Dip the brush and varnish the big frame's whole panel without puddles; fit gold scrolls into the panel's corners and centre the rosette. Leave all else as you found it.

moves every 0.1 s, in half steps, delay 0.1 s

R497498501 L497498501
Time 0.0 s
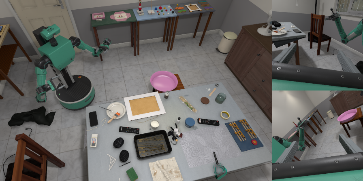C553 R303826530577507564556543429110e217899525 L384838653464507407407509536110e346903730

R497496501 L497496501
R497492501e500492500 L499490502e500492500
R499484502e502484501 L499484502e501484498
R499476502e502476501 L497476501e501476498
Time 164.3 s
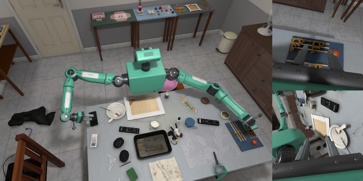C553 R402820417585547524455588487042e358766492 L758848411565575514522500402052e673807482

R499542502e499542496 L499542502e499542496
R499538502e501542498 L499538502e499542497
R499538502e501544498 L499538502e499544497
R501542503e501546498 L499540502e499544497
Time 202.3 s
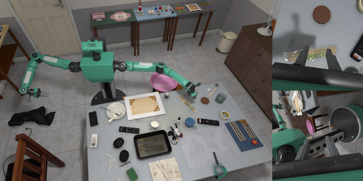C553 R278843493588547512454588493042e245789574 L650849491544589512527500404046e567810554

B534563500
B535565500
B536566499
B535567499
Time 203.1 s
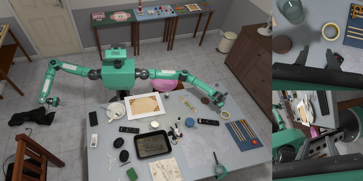C553 R333842465587547511453588494042e300789546 L705849462543589512527500404046e622810526

B532560500
B530557499
B529554499
B527550500
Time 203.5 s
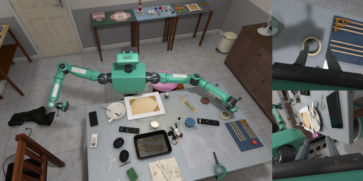C553 R357842453587547511453588494042e324789534 L730849449543589512527500404046e646810513

B524545500
B521540500
B519535500
B516529500
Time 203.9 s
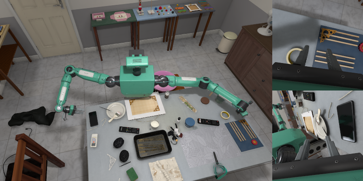C553 R375842444587547511453588494042e342789525 L747849440543589512527500404046e663810504

B512523500
B509517500
B506511500
hold
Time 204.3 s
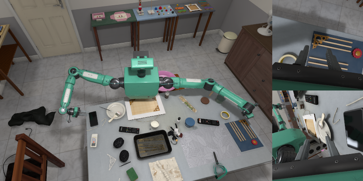C553 R383842440587547511453588494042e350789521 L755849436543589512527500404046e671809500

hold
hold
hold
hold
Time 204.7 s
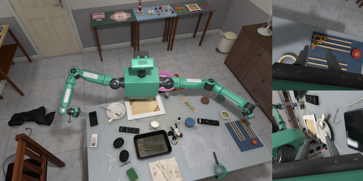C553 R382843440588547511453588494042e350789521 L755849436544589512527500404046e671810500

L504512501500500500506
L507524504
L513542505
L518556504
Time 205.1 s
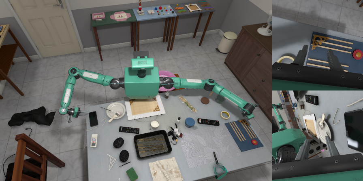C553 R383842440588547511453588494042e350789521 L757854436544589512527500404052e671811499

L521566505
L521568505
L521566505
L520566505
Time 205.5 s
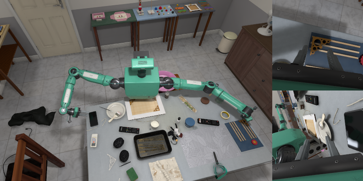C553 R383842440588547511453588494042e350789521 L761868437543589512527500404052e671817495

L517562506
L513556505
L509540503
L504524501
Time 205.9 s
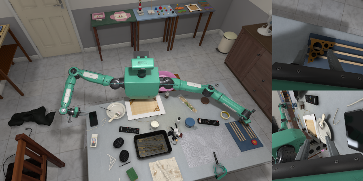C553 R383842440588547511453588494042e350789521 L765880437543589512527500404052e669823490

L499508502
hold
L499500504
L499500502500500500485
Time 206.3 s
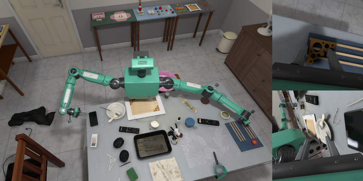C553 R383842440588547511453588494042e350789521 L764881437544589512527500404052e669823490

hold
hold
hold
hold
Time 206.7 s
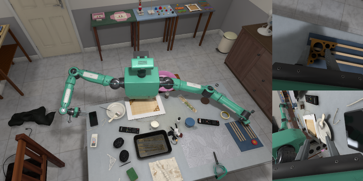C553 R383842440588547511453588494042e350789521 L764881437544589512527500404040e669823490

hold
L499486502
L497470501502502501500
L490446499500514500500
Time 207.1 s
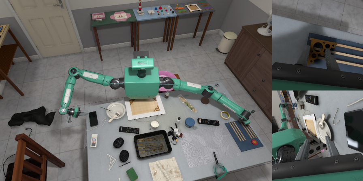C553 R383842440587547511453588494042e350789521 L765879437544589512526500403040e669822490

L478428497500526500500
L470414496500534500500
L463416492499538502500
L453428488499540502500
